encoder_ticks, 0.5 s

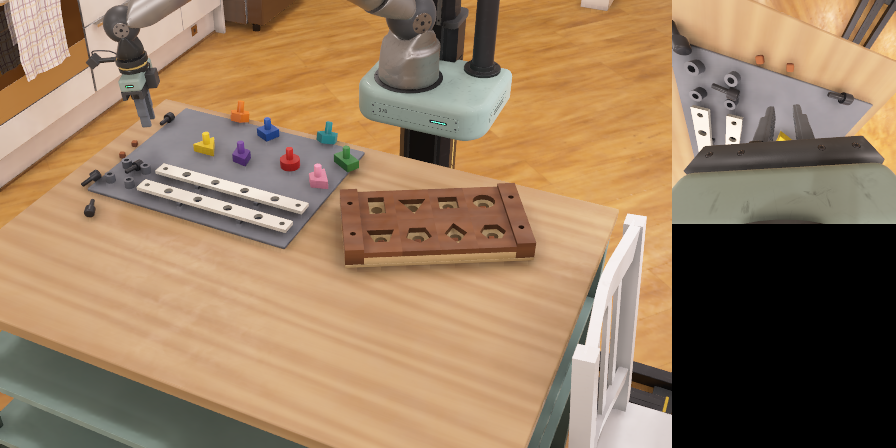R joints 39 51 -14 69 16 68 12, 479 -450 83, -2 11 -99, -92 -38 -3, 25. Torso joints 480. Camera 1871 694 1098, -72 -35 -60, -43 90 -1
2494,2625,1886,2832,2226,2817,2183,25,480

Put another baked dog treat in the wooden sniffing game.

2528,2708,1874,2702,2239,2868,2230,25,480
